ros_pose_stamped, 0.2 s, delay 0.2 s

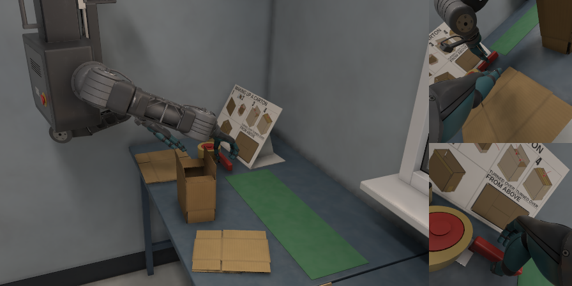R 618 -66 852, 0 -1 -100, 98 -19 0, 44, tips 15 17 124, 21 77 125, 4 76 125, -13 77 121. L 366 58 885, -11 5 -99, -88 46 12, 30, tips 56 -104 75, 27 -144 97, 5 -153 102, -18 -142 102. Base. Camera -324 -1402 1652, 50 76 -41, 84 -55 1
right_pose: {position: {x: 0.6184, y: -0.0663, z: 0.8520}, orientation: {x: 0.773, y: 0.634, z: -0.003, w: 0.003}}
right_gripper: {position: 0.0439}
right_thumb: {thumb_x: 0.0150, thumb_y: 0.0174, thumb_z: 0.1241}
right_index: {index_x: 0.0209, index_y: 0.0765, index_z: 0.1251}
right_middle: {middle_x: 0.0041, middle_y: 0.0760, middle_z: 0.1252}
right_ring: {ring_x: -0.0126, ring_y: 0.0772, ring_z: 0.1215}
left_pose: {position: {x: 0.3655, y: 0.0580, z: 0.8851}, orientation: {x: 0.519, y: -0.853, z: -0.049, w: 0.034}}
left_gripper: {position: 0.0295}
left_thumb: {thumb_x: 0.0557, thumb_y: -0.1038, thumb_z: 0.0745}
left_index: {index_x: 0.0270, index_y: -0.1436, index_z: 0.0966}
left_middle: {middle_x: 0.0046, middle_y: -0.1531, middle_z: 0.1022}
left_ring: {ring_x: -0.0177, ring_y: -0.1416, ring_z: 0.1017}
base: {forward: 0.0000, left: 0.0000, turn_left: 0.000}

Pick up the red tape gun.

right_pose: {position: {x: 0.6191, y: -0.0664, z: 0.8163}, orientation: {x: 0.773, y: 0.634, z: -0.001, w: 0.004}}
right_gripper: {position: 0.0441}
right_thumb: {thumb_x: 0.0151, thumb_y: 0.0174, thumb_z: 0.1242}
right_index: {index_x: 0.0209, index_y: 0.0766, index_z: 0.1252}
right_middle: {middle_x: 0.0041, middle_y: 0.0754, middle_z: 0.1247}
right_ring: {ring_x: -0.0126, ring_y: 0.0771, ring_z: 0.1215}
left_pose: {position: {x: 0.3657, y: 0.0581, z: 0.8851}, orientation: {x: 0.519, y: -0.853, z: -0.049, w: 0.034}}
left_gripper: {position: 0.0297}
left_thumb: {thumb_x: 0.0558, thumb_y: -0.1041, thumb_z: 0.0747}
left_ring: {ring_x: -0.0181, ring_y: -0.1447, ring_z: 0.0977}
